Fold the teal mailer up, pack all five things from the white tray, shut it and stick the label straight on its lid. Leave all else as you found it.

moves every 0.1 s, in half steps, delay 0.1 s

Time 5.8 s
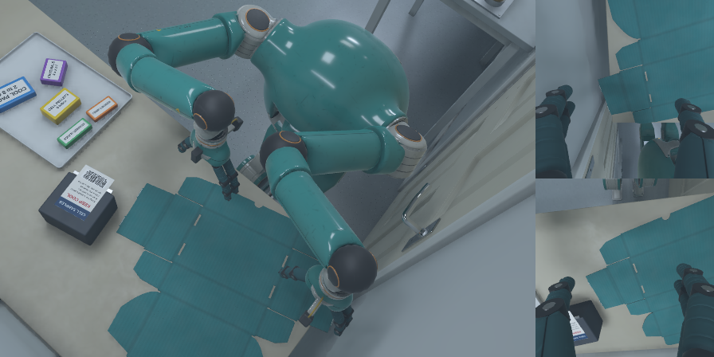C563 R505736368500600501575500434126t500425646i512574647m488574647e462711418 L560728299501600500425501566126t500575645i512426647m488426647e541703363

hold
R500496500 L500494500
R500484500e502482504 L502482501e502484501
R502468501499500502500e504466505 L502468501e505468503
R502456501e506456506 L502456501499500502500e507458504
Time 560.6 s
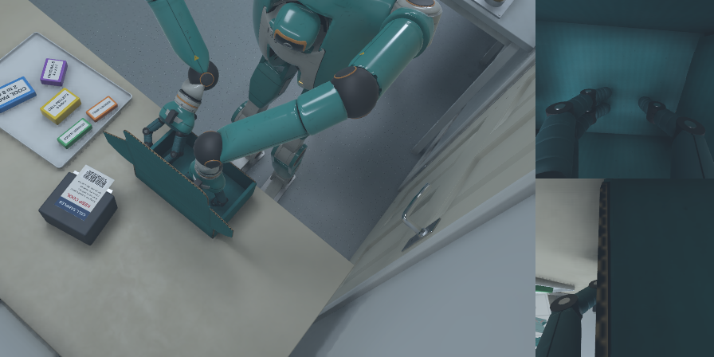C563 R474771392456566439580499440021t500480645i512518647m488518647e468675463 L506774368500600499580500440035t500526646i512475647m488474647e568676383

R499474497500500500500 L503502499
R498468496504500498500 L503486499i500496500m500503499
R498472499505500496500 L500468500i500498500m500500499
R502480501504500498500 L499462502i500501500m500499500
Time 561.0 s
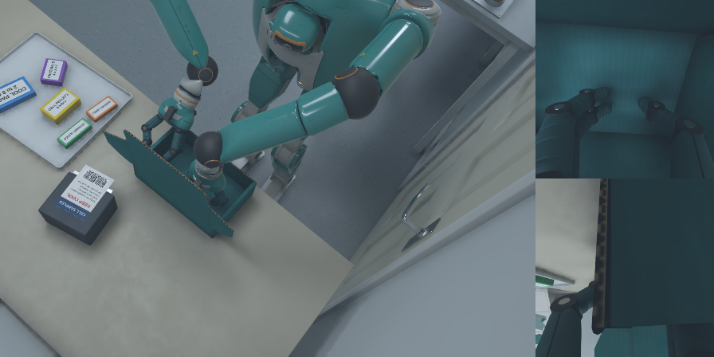C563 R474765392457567440580499441021t500480645i512518647m488518647e468668466 L507771368500600499580500440034t500526646i512472647m488476647e570673383

R502494501 L501478503i500503499
R501502498501500498500 L502498501
hold
hold
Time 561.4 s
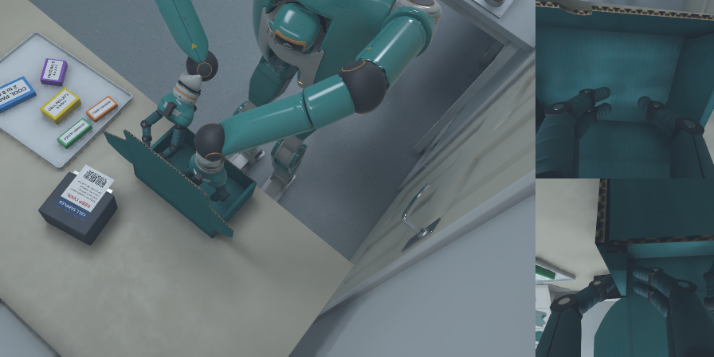C563 R474762392457568441580499441021t500480645i512518647m488518647e468667466 L507766368500600499580500440034t500526646i512475646m488475647e570671383

hold
hold
R499508502 L500508500
R499512502 L502510501
hold
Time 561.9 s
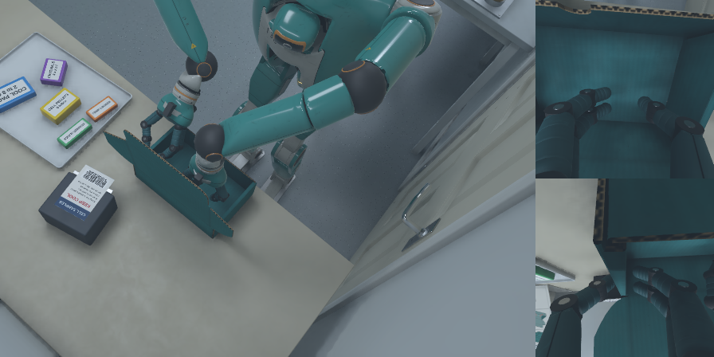C563 R474763392457568441580499441021t500480645i512518647m488518647e468667466 L507766368500600500580500440034t500526646i512475646m488475647e570672383

hold
L500504500
hold
R502500501t500495500i500505500m500505500 L500494500
R502484504t500487500i500514500m500514500 L500456500
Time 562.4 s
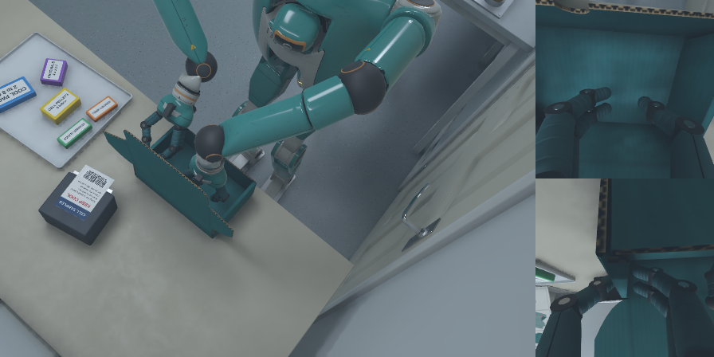C563 R474763392457569441580499441021t500480645i512518647m488518647e468667466 L507767368500600500580500440034t500526646i512475646m488475647e570671383

R502462508t500479500i500522500m500521500e507464511 L504420498502502501500
R501438522504502498500t500477500i500523500m500523500 L517418487506506506500
R496430537506504494500 L537442474511512509500
R473448556513508487500 L559474454518518513500
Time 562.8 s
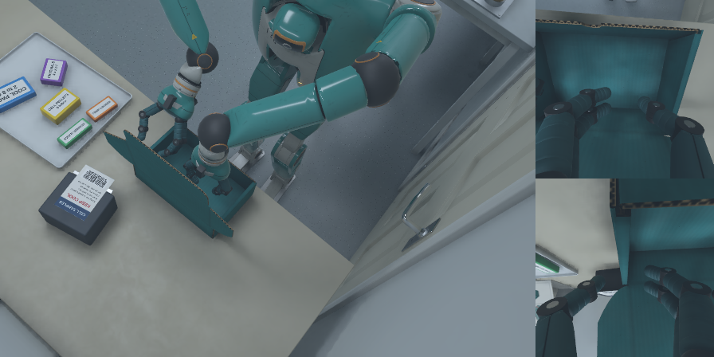C563 R474753395458570442580499440064t500459646i512540647m488539647e468656473 L509751366497600502578504437034t500526646i512475646m488475647e580663381

R447472571520512479500e457470586 L574498440525524517500
R433488576522514476500e441498597 L581510432527528521500
R426494575521514478500e450502594 L580510434527528521500
R417500567520514479500e456516583 L582510435525526520500
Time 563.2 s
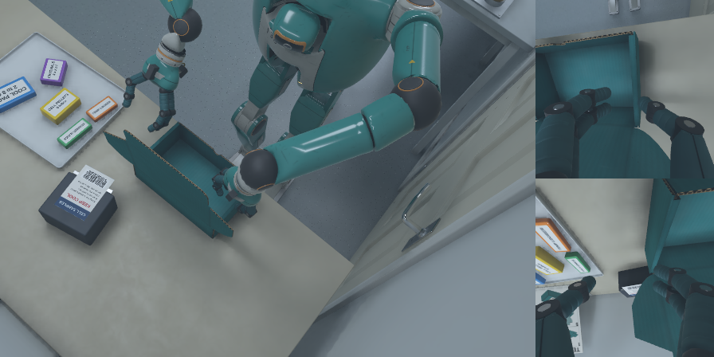C563 R462747411465583456574496433075t500453645i512545647m488545647e458652493 L525750354486597522563526427034t500526646i512475646m488475647e600671371

R411504558519512481500e462524573 L583510433524526522500
R408512554518510483500 L580514434525528520500
R406510550518510483500 L571512441524526519500
R405512552518512483500 L541510467514516511500
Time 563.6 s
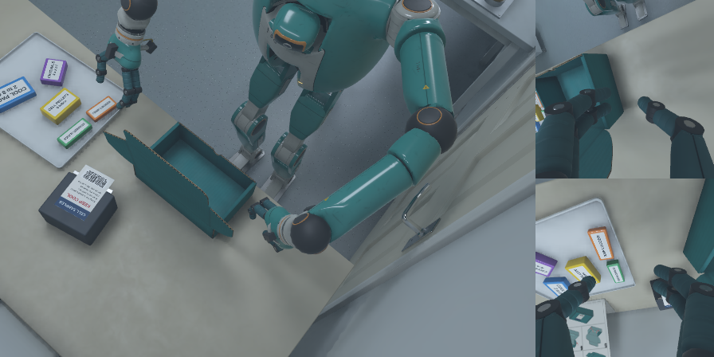C563 R443748424474592470567495426075t500453645i512545647m488545647e451657507 L543752340477587543542549424034t500526646i512475646m488475647e606685367

R408510551518512483500 L512504491
R407508553518510483500
R407510553518510483500e488528504
R408510551517510484500e490528494
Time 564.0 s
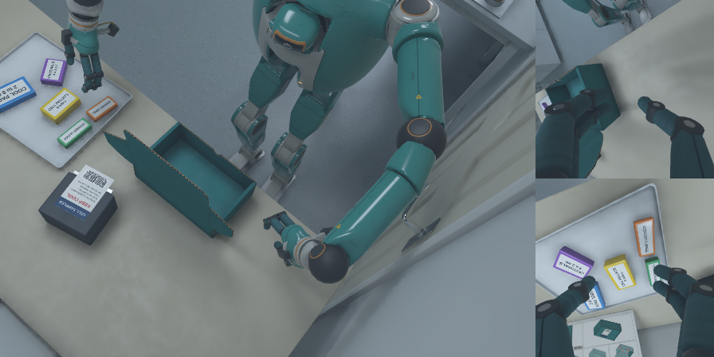C563 R423750436485598485559496420075t500453645i512545647m488545647e448664511 L546752338477585548537553424034t500526646i512475646m488475647e605687367

R408510551517510484500e489536484
R406510550517512484500e490544470
R415510547515510483500e493548461
R451506526
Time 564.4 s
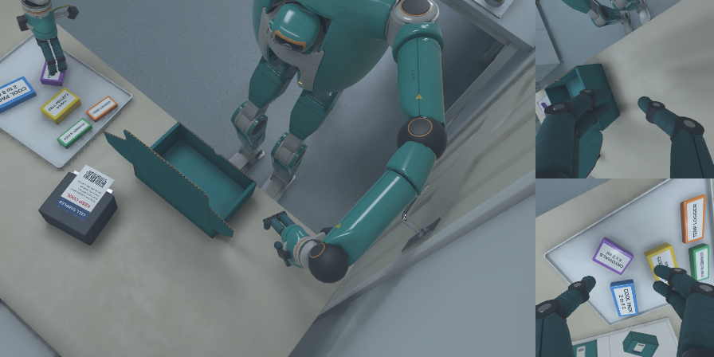C563 R403752447498600498552499415075t500453645i512545647m488545647e445673506 L547752338477585548537553424034t500526646i512475646m488475647e605687367

R486500508503502499500
hold
hold
hold
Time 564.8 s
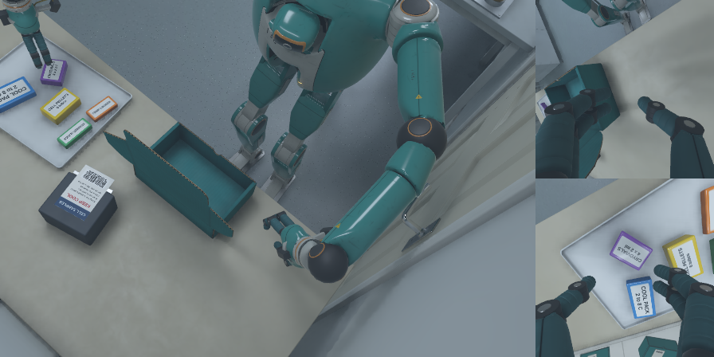C563 R399752450500600500551500414075t500453645i512545647m488545647e445674505 L547752338477585548537553424034t500526646i512475646m488475647e605687367

hold
R499498497 L498498499
R499496497 L498496499
hold
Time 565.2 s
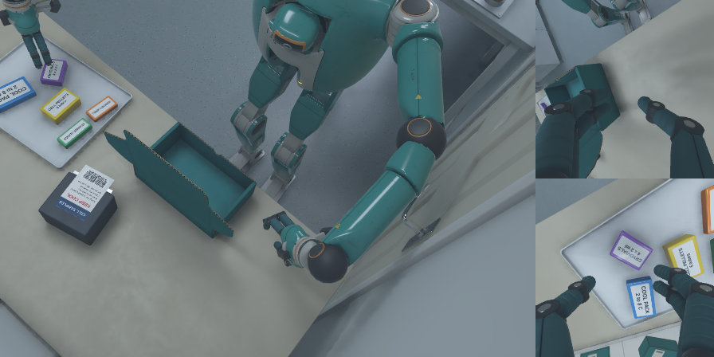C563 R399752449500600500551500414075t500453645i512545647m488545647e445674504 L546752338477585548537553424034t500526646i512475646m488475647e605687367

hold
hold
B500499501
B502494505
B506486512
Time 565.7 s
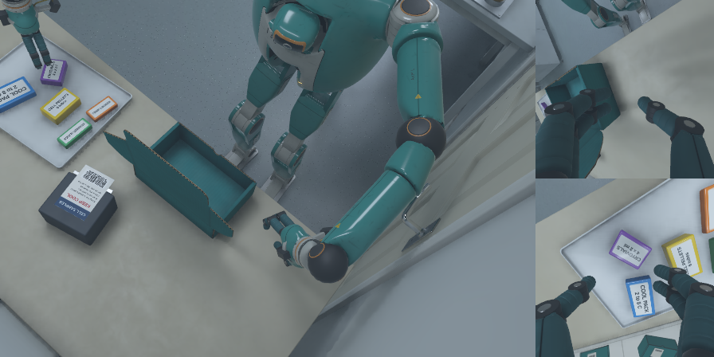C563 R399751448500600500552500414075t500453645i512545647m488545647e445674504 L547752338476585548537553424034t500526646i512475646m488475647e604687368

B509479519
B511473523
B512470526
B513469527
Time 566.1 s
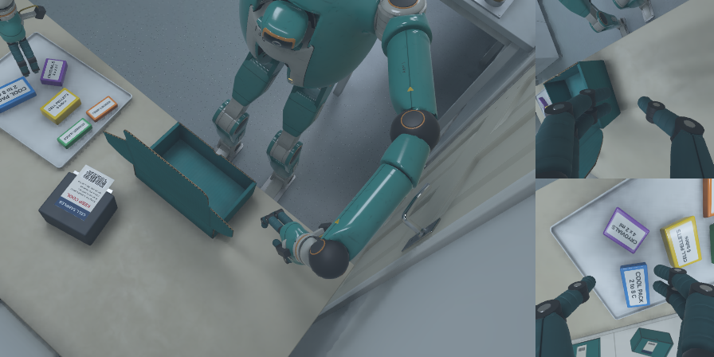C563 R390752440500600500557500418075t500453645i512545647m488545647e432674498 L545752339473585546542553427034t500526646i512475646m488475647e601687373

B512471526
B511474523
B509479519
B506485513
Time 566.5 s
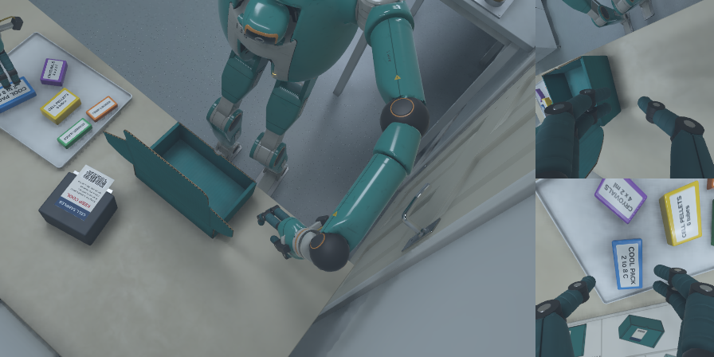C563 R381752430500600500563500422075t500453645i512545647m488545647e420674491 L543752341470585544548553430034t500526646i512475646m488475647e597687379

B502493506
hold
hold
hold
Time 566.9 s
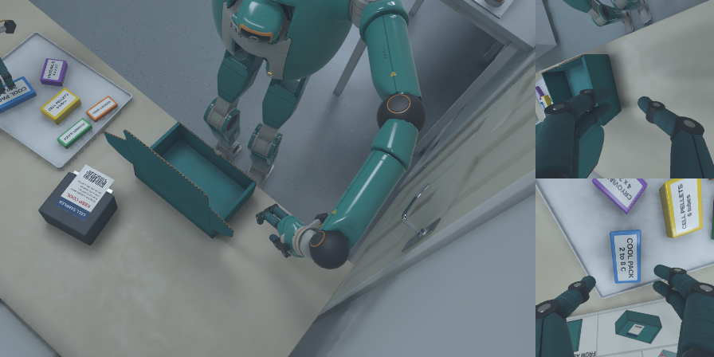C563 R381752429500600500564500423075t500453645i512545647m488545647e418674490 L544752341470585544548553430034t500526646i512475646m488475647e597686380

hold
hold
hold
hold
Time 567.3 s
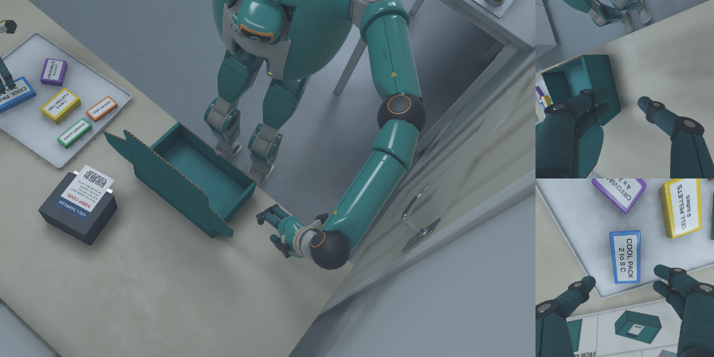C563 R381752429500600500564500423075t500453645i512545647m488545647e418674491 L544752341470585544548553430034t500526646i512475646m488475647e597687380

hold
hold
R503532499
R505564499
R507574497500498500500
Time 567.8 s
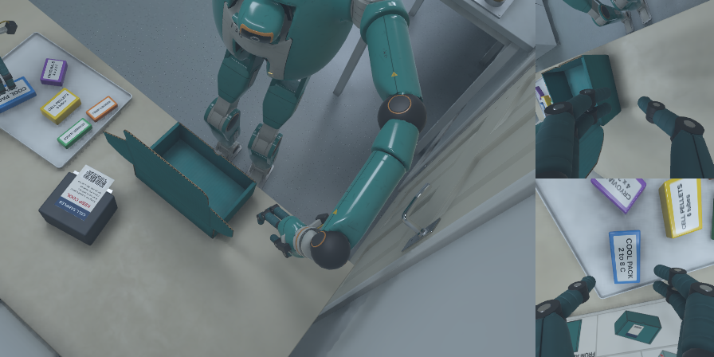C563 R381756429500600500564500423075t500453645i512545647m488545647e418677490 L544752341470585544548553430034t500526646i512475646m488475647e597687380

R507562497
R504546500
R502534501
R498526499e502510489
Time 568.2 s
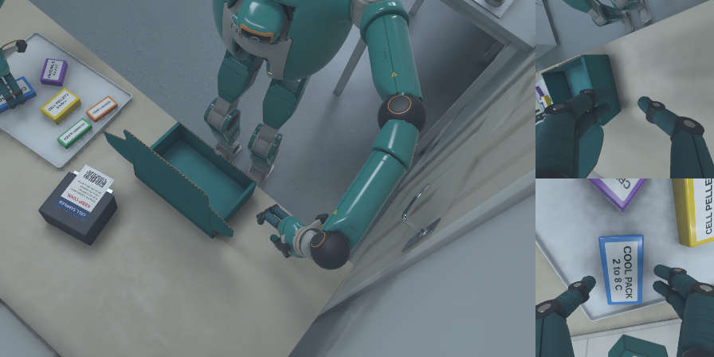C563 R382769428500600500564500423075t500453645i512545647m488545647e417683488 L544752341470585544548553430034t500526646i512475646m488475647e597686380

R500524500
R500514500
hold
R500500500
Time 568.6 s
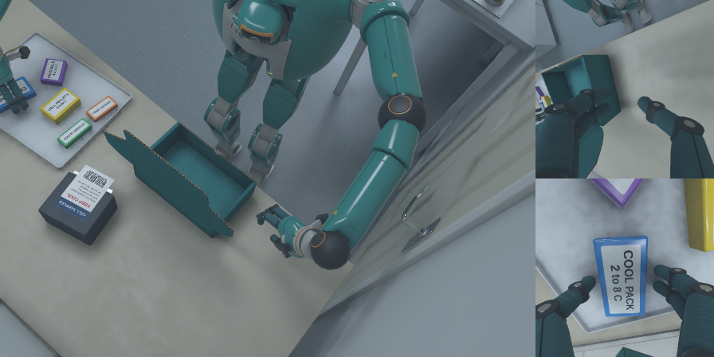C563 R382773428500600500564500423075t500453645i512545647m488545647e418684487 L544752341470585544548553430034t500526646i512475646m488475647e597686380

hold
Rt500504500i500496500m500496500
Rt500505500i500495500m500495500
Rt500505500
R500500500t500505500i500495500m500495500
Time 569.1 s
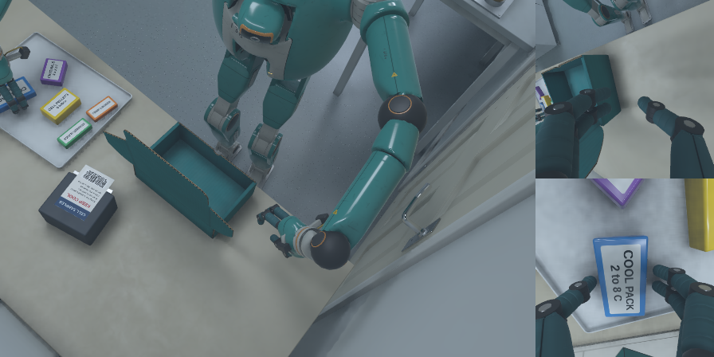C563 R382773428500600500564500423068t500457645i512542647m488542647e418684487 L544752341470585544548553430034t500526646i512475646m488475647e597687380

Rt500505500i500495500m500495500
Rt500505500i500495500m500495500
Rt500505500i500495500m500495500
Rt500499500i500495500m500495500
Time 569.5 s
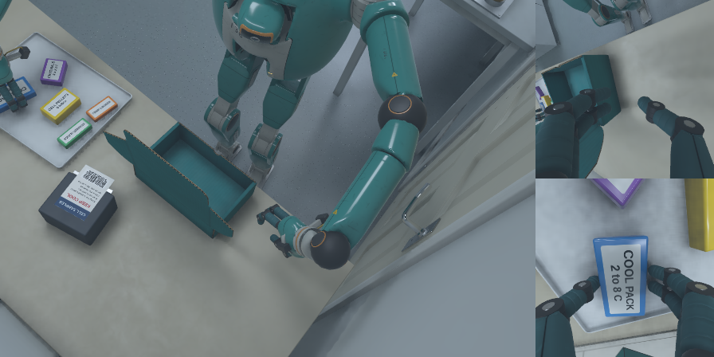C563 R382773428500600500564500423058t500462646i512537647m488537647e418684487 L544752341470585544548553430034t500526646i512475646m488475647e597687380

Ri500495500m500495500
Rt500505499i500497499m500497499
Rt500517497i500492498m500492498
Rt500526494i500486497m500486497
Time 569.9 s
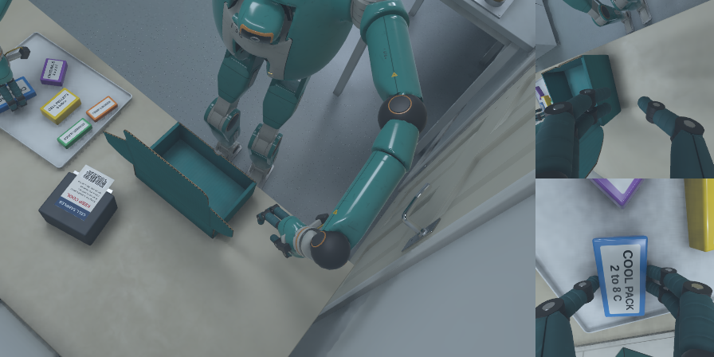C563 R382773428500600500564500423054t500463645i512534646m488534646e418684487 L544752341470585544548553430034t500526646i512475646m488475647e597687380

Rt500526493i500482496m500483496
Rt500526493i500480496m500480496
Rt500525493
hold
R500498500
R500488500
R500472500
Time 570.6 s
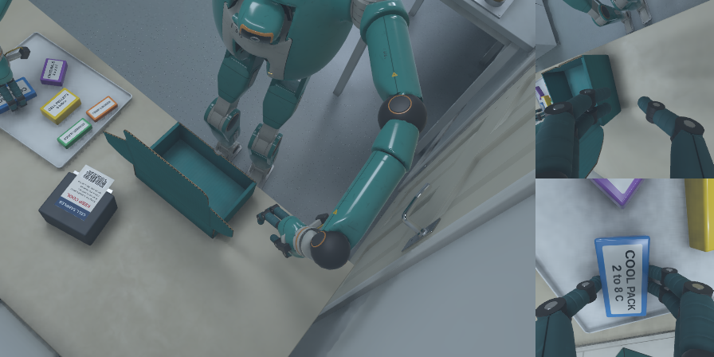C563 R382773428500600500564500423052t500465645i512534646m488534646e418684487 L544752341470585544548553430034t500526646i512475646m488475647e597687380

R500440500
R503410499
R516404496e507444516
R537420490501496498500e510448511
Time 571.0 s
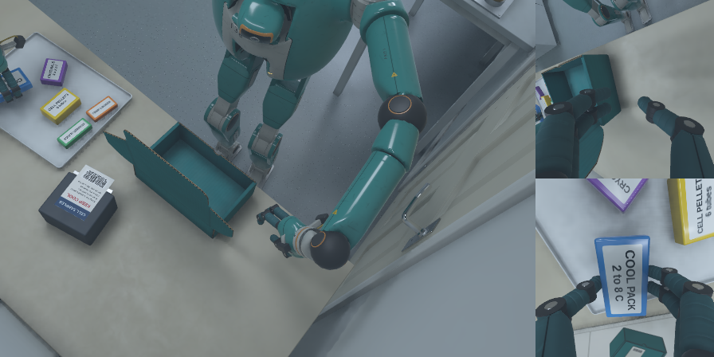C563 R383758428500600499564500423052t500465645i512534647m488534647e418674491 L544752341470585544548553430034t500526646i512475646m488475647e597686380

R565452481501494498500e510458506
R591484474500494500500e509468501
R602496471500492500500e512472496
R606500473501492498500e513478487
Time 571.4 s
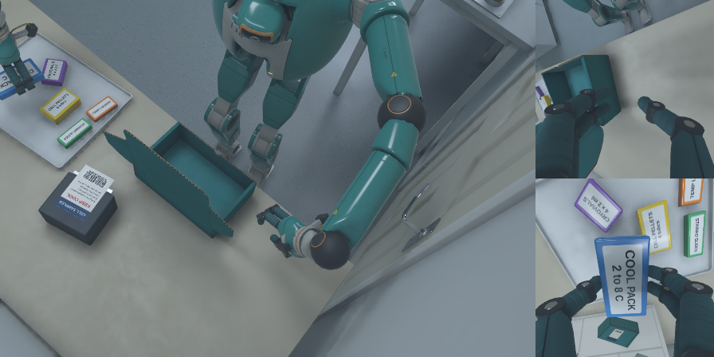C563 R399749424500600500568500426052t500465645i512534647m488534647e420667491 L544752341470585544548553430034t500526646i512475646m488475647e597687380

R605498470500492500500e516478482
R605500470500492500500e518482474
R602498471500492500500e520484470
R602500471501492498500e524484465
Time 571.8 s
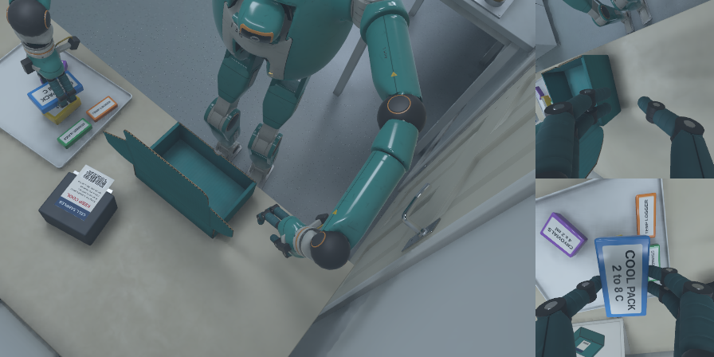C563 R422749418499600500572501431052t500465645i512534647m488534647e424662486 L544752341470585544548553430034t500526646i512475646m488475647e596686380

R605502470499492497500e527486460
R604500472498492499500e531486458
R605496470498492499500e534488455
R604500472501492498500e538494448
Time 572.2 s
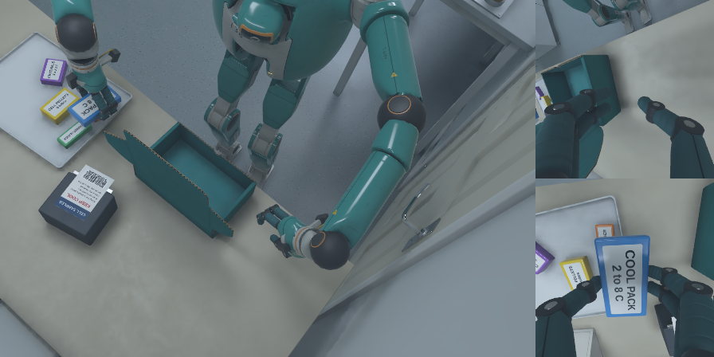C563 R445749411499600500576500435052t500465645i512534647m488534647e431659477 L544752341470585544548553430034t500526646i512475646m488475647e597686380

R601500465501492498500e545496445
R599500457500494500500e550500441
R591502448e555510437
R586504440e560516436
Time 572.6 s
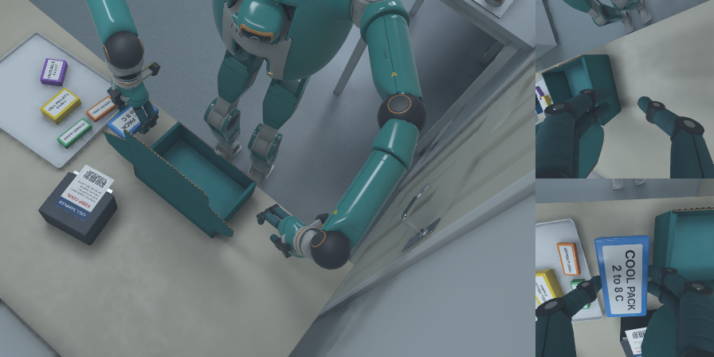C563 R467750403500600500579501439052t500465645i512534647m488534647e442660463 L544752341470585544548553430034t500526646i512475646m488475647e597687380

R583500433498498499500e567518440
R583504433e570528439
R583502433e575530443
R583504433e580536446
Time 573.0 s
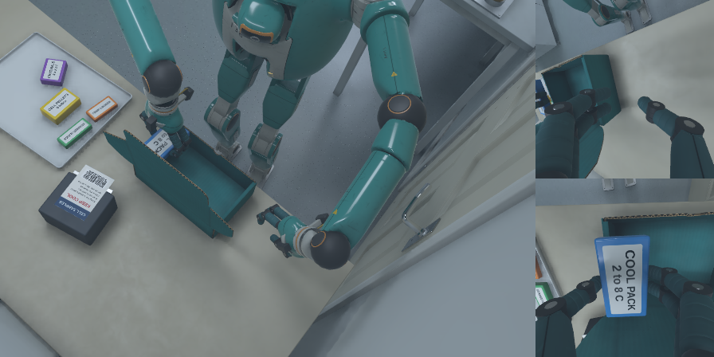C563 R485750389500600500580500440052t500465645i512534647m488534647e458665450 L544752341470585544548553430034t500526646i512475646m488475647e597687380

R581502432e587542450
R580506434e594548457
R565522448
R547536461
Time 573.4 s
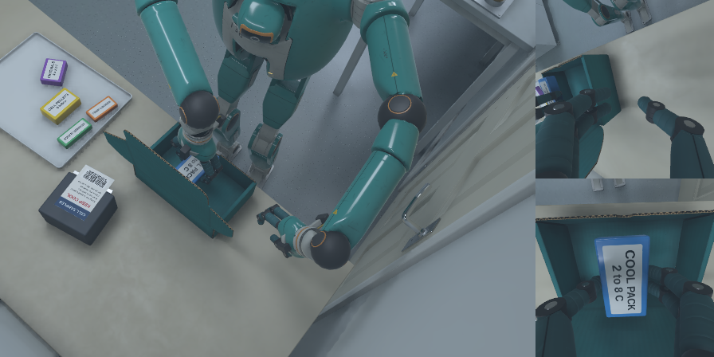C563 R503752374500600501580500440052t500465645i512534647m488534647e478676440 L544752341470585544548553430034t500526646i512475646m488475647e597686380

R522552479
R505564491
R498568499
R500566500
